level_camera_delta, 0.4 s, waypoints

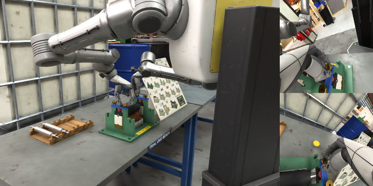R -15 360 1333, 0 100 0, -42 0 91, 22, tips 15 30 134, 26 68 135, 6 67 135, -11 46 60. L -70 362 1133, 1 100 1, -100 1 -9, 19, tips 16 -33 134, 26 -72 136, 6 -65 134, -11 -46 60. Base. Camera 539, 1 26 97, 100 -2 0

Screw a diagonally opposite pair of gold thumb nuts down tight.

R500500500500499499506t500497500i500503500m500504500r500499503 L500500500499500500506t500502500i500497500m500495500r500501502 B500500500
